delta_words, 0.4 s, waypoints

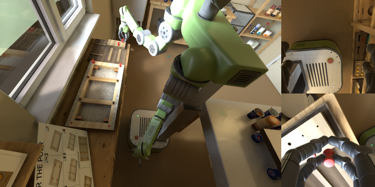R -61 752 1156, -1 100 0, 84 1 -54, 0, tips 19 -6 146, 18 7 146, -18 14 147, -18 -11 147. L 138 1063 154, 0 100 0, -99 0 16, 126, tips 18 74 147, 18 -74 147, -18 -74 147, -18 74 147. Base. Camera 1636, 12 82 56, 99 -14 0

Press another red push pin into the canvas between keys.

R left 51 up 5 near 149 cw 2t500503499i500496498m500493498r500506497 L right 0 B500500500
